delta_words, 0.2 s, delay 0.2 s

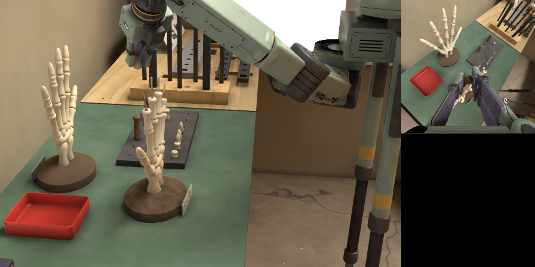R -127 336 1156, -23 77 59, 83 -16 53, 16. Base. Camera 1491, 0 40 92, 100 -1 0

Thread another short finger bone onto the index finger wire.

R right 8 down 10 near 45 ccw 1 close 7 B500500500
